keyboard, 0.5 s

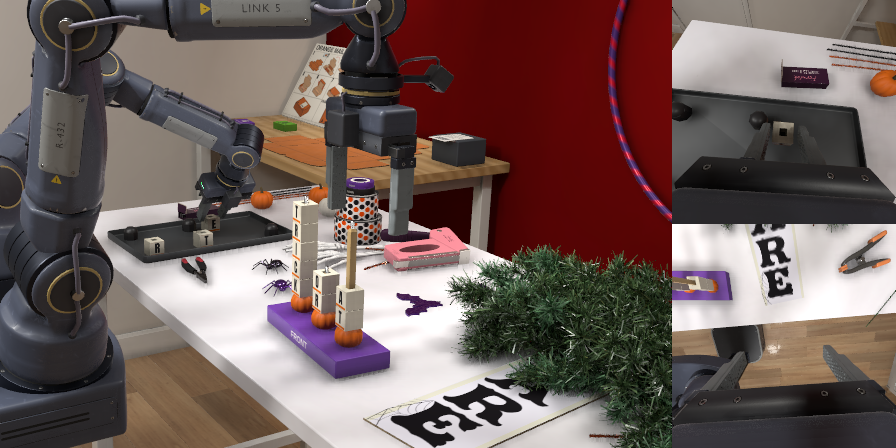R 41 268 997, 0 100 0, 54 0 -84, 110. L -251 529 1912, -37 77 53, 82 0 58, 39. Base. Camera 571, 1 27 96, 100 -3 0

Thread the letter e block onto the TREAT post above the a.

L> f12
